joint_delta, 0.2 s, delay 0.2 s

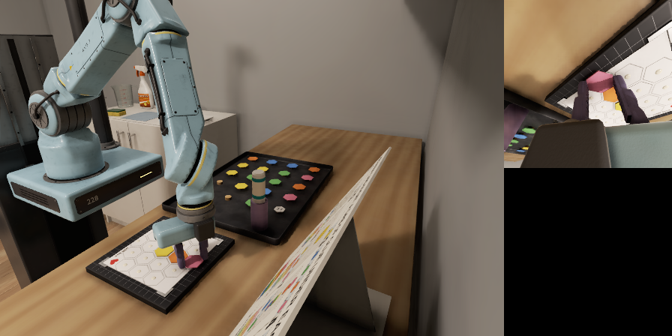R joints -5 50 -20 104 21 36 -14, 566 -82 809, 1 0 -100, -50 -87 0, 34. Torso joints 517. Base. Camera 883 -437 1184, -45 80 -39, 88 48 -2

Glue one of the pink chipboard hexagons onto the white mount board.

R501503502500502497500515 B500500500
